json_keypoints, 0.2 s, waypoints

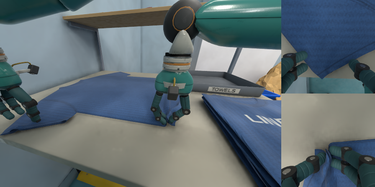R 427 -1 16, 0 0 -100, 2 100 0, 3, tips 0 -10 143, 12 10 145, -12 9 144. L 319 405 33, 0 -1 -100, -1 -100 1, 70, tips 0 44 146, 12 -43 147, -12 -43 146. Base. Head 14 26. Camera 190 23 207, 87 22 -43, 25 -97 0
{"right": {"points": [426.9, -1.2, 136.3, 426.3, -12.7, 16.3, 426.7, 9.9, 16.3], "thumb": [0.0, -10.1, 143.5], "index": [11.5, 9.9, 144.8], "middle": [-11.5, 9.4, 144.4]}, "left": {"points": [318.8, 406.1, 153.3, 319.0, 360.4, 33.5, 319.7, 450.5, 33.1], "thumb": [0.0, 44.3, 145.8], "index": [11.5, -42.9, 146.7], "middle": [-11.5, -42.9, 146.5]}, "base": [0.0, 0.0, 0.000], "head": [0.249, 0.449]}

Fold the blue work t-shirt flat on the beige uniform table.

{"right": {"points": [426.9, -0.8, 134.3, 426.2, -10.8, 14.3, 426.5, 9.2, 14.3], "thumb": [0.0, 0.0, 139.3], "index": [11.5, 2.8, 142.3], "middle": [-11.5, 2.5, 141.7]}, "left": {"points": [320.6, 402.5, 150.3, 320.9, 354.6, 30.6, 321.7, 449.1, 30.0], "thumb": [0.0, 46.6, 145.8], "index": [11.5, -45.3, 146.7], "middle": [-11.5, -45.6, 146.5]}, "base": [0.0, 0.2, 0.000], "head": [0.246, 0.448]}
